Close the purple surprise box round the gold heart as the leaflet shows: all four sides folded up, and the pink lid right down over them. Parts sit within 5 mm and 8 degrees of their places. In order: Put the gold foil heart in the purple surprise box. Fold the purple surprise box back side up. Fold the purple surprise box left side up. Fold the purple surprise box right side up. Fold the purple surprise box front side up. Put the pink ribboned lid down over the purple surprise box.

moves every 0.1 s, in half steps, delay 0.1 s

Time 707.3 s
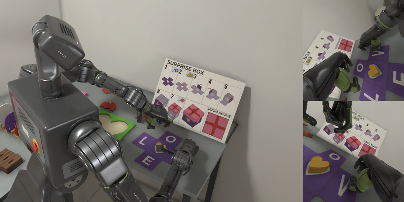C536 R551759515503587548545456578013t517527606i517567608m507543574r490540566l479539560e511730403 L523737529507598517401509486023t517480607i517427607m506457575r490460566l479461559e434689563

L500498500
R494510499t501496502 L497498501
R495502497502500501500 L483502509
R496492495 L468510521500498500500
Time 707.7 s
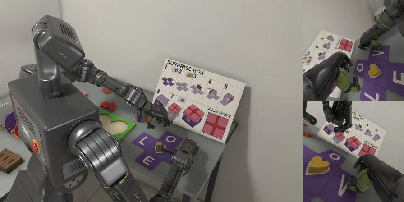C536 R551759515502587548545456578013t517527606i517567608m507543574r490540566l479539560e511730403 L523737530506598517401509486023t517480607i517427607m506457575r490460566l479461559e433689564

R497482496t501496500 L446516534
R499478497t500499499 L433520542
R499482497500498500500t499503499 L433530542
R499490497 L443538537499498502500
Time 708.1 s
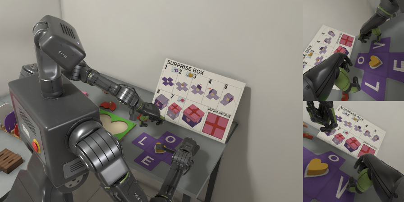C536 R551757514502587549545456577017t518523607i517567608m507543574r490540566l479539560e512730402 L513740536506598517401509485023t517480607i517427607m506457575r490460566l479461559e422689567

R501494498 L459546525
L474552513e476512498
L484554507
L488552505
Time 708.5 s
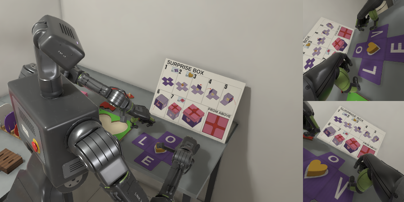C536 R551755514501587549545456578014t517526607i517567608m507543574r490540566l479539560e513729402 L504750542506598516402508485023t517480607i517427607m506457575r490460566l479461559e411691568

L492538502
L495524502
L497512501
L498508499
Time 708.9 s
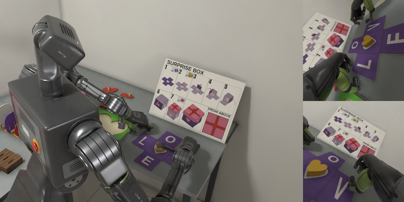C536 R551755514501587549545456578014t517526606i517567608m507543574r490540566l479539560e513729402 L502759543505598517402508484023t517480607i517427607m506457575r490460566l479461559e410695567

hold
hold
hold
R498506499501502498500 L497508501501502498500
